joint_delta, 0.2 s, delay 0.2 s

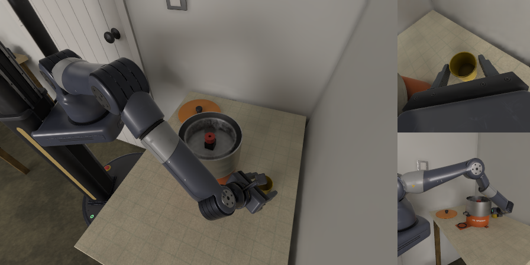R joints 42 81 45 68 59 64, 670 -307 35, 70 45 -56, 54 -84 1, 69. Torso joints 524. Camera 493 -596 621, -2 67 -74, 100 -4 -6

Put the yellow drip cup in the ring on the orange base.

R498503498505498496492
